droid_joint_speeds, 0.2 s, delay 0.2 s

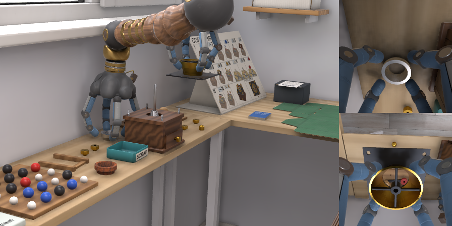R joints 48 74 -119 118 61 -74 40, 510 -154 209, 0 0 -100, 77 63 0, 74, tips 0 -46 179, 46 -1 178, 1 47 178, -47 0 178. L joints 25 35 -74 68 31 -77 77, 688 73 24, 8 -1 -100, -79 -61 -5, 65, tips 0 42 179, 42 0 179, 0 -42 179, -41 0 179. Torso joints 544. Camera 7 1529 461, 32 -92 -23, -94 -33 4

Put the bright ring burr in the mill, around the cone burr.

[0.00, 0.00, 0.00, 0.00, 0.00, 0.00, 0.00, 0.70, 0.000, 0.000, 0.000, 0.000, 0.000, 0.000, 0.000, 0.000, 0.000, 0.000, 0.000, 0.000, 0.00, 0.00, 0.00, 0.00, 0.00, 0.00, 0.00, 0.72, 0.000, -0.020, 0.000, -0.018, 0.000, 0.000, 0.000, 0.018, 0.000, 0.015, 0.000, 0.000, 0.000]
